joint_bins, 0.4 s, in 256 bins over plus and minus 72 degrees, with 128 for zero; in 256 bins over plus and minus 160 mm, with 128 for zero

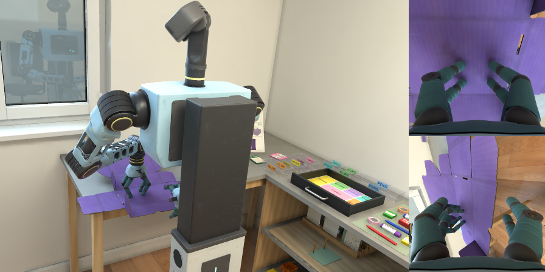R joints 34 19 -126 112 -28 -109 -59, 242 -56 814, 82 -4 -57, -57 3 -82, 101, tips 18 -58 131, 19 59 131, -19 58 132, -19 -58 131. L joints 35 18 -67 89 38 -89 -33, 399 42 797, 0 1 -100, 5 100 1, 38, tips 19 28 131, 19 -27 131, -19 -27 131, -19 28 131. Torso joints 771. Base. Camera -884 557 1542, 79 -52 -32, -52 -85 9

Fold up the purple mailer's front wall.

129 134 138 130 128 137 121 255 128 122 128 128 134 128 128 134 128 128 121 128 128 128 128 128 128 128 128 97 128 128 128 128 128 128 128 127 128 128 128 128 128 128 128 128
